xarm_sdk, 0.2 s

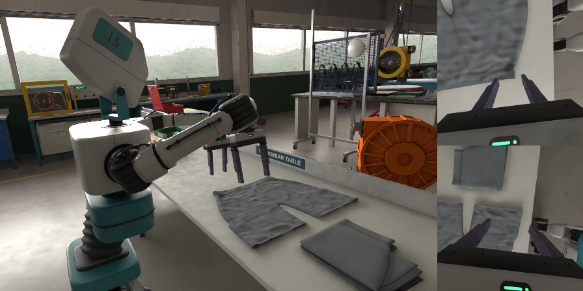R 493 -176 1041, 0 -24 -97, -100 2 0, 108. L 552 188 944, -1 0 -100, -100 2 1, 64. Base. Camera -101 -939 1417, 49 83 -25, 85 -52 -5
right.set_servo_cartesian([492.9, -176.1, 1040.9, -179.7, -13.9, -91.3])
right.set_gripper_position(719)
left.set_servo_cartesian([552.4, 188.1, 944.4, 179.6, 0.0, -91.3])
left.set_gripper_position(424)
base.move(0.0, 0.0, 0.0)

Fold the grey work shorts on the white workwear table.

right.set_servo_cartesian([494.1, -211.4, 1040.7, -179.8, -17.6, -90.3])
left.set_servo_cartesian([564.9, 194.7, 925.4, 180.1, -0.2, -90.3])
left.set_gripper_position(378)
